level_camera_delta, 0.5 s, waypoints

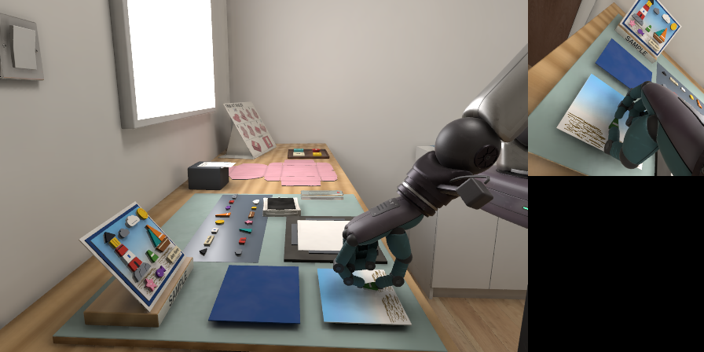R 146 274 479, -3 100 0, -99 -3 11, 6, tips 17 31 107, 18 61 108, 7 44 67, -10 41 60, -22 40 54. Base. Camera 1123, 0 22 98, 100 2 0

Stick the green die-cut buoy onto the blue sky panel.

R501507499500499500501t500499500i500501500r500500500l500500500 B500500500
